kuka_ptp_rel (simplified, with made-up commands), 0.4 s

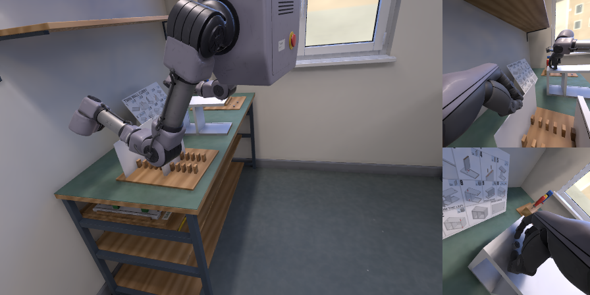R joints 36 3 63 -29 -76 56, 648 -381 998, 2 -2 -100, 57 -82 3, 15, tips 15 26 108, 23 66 110, 5 44 73, -11 40 65, -27 38 58. L joints 23 5 92 64 -76 -22, 584 98 1057, -2 -66 -75, -76 50 -42, 0, tips 14 -38 123, 20 -48 125, 5 -50 124, -11 -51 122, -37 -88 109. Torso joints 577. Base. Camera -303 695 1417, 49 -73 -47, -86 -50 -11

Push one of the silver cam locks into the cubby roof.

R: PTP_REL {A1 0.50, A2 0.24, A3 1.80, A4 1.98, A5 -2.60, A6 -1.95}
R: GRIP(13.2)
R: SET_thumb({thumb_x 0.1, thumb_y 1.0, thumb_z 0.0})
R: SET_little({little_x 0.4, little_y -0.2, little_z 1.3})
L: PTP_REL {A1 0.04, A2 -0.05, A3 -0.06, A4 -0.03, A5 0.02, A6 -0.03}
